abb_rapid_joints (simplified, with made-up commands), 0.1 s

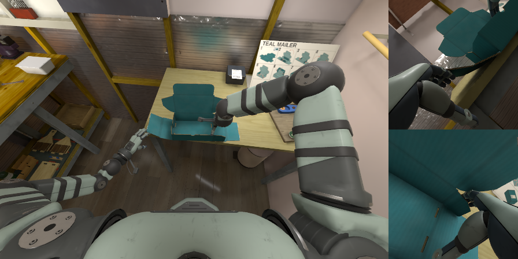R joints 112 10 39 102 44 20 17, 528 -104 916, -4 12 -99, 95 -30 -8, 81, tips 13 -32 88, 18 110 90, 3 111 91, -11 111 88. L joints 45 67 69 101 -53 -4 -117, 463 246 879, 63 -36 -69, -60 34 -73, 75, tips 12 7 104, 17 -80 106, 3 -81 105, -10 -82 102. Torso joints 804. Base. Head 0 58. Camera 121 2 1523, 53 0 -85, 0 -100 0
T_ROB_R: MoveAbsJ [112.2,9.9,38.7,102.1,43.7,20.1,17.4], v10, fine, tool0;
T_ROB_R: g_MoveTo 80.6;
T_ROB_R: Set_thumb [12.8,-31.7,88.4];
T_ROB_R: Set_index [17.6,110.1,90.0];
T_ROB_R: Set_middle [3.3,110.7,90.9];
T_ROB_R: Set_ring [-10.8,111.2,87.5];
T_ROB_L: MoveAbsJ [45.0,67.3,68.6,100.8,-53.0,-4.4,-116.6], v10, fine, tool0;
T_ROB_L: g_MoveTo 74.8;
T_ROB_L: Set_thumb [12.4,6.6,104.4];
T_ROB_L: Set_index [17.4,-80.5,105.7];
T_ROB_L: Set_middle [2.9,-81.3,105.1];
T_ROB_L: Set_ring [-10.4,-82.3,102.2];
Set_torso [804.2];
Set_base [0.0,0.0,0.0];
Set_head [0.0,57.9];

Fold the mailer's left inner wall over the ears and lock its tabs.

T_ROB_R: MoveAbsJ [111.3,9.1,38.2,102.1,43.9,22.3,18.1], v40, fine, tool0;
T_ROB_R: Set_thumb [12.7,-26.8,93.3];
T_ROB_R: Set_index [18.0,108.2,91.5];
T_ROB_R: Set_middle [3.2,110.5,91.0];
T_ROB_R: Set_ring [-10.7,111.0,87.7];
T_ROB_L: MoveAbsJ [54.9,72.2,67.9,104.4,-38.3,-9.2,-114.4], v400, fine, tool0;
T_ROB_L: g_MoveTo 59.9;
T_ROB_L: Set_thumb [12.4,-0.4,104.4];
T_ROB_L: Set_index [17.4,-72.5,105.7];
T_ROB_L: Set_middle [2.9,-70.3,105.1];
T_ROB_L: Set_ring [-10.4,-72.3,102.2];
Set_base [-0.1,0.0,0.0];
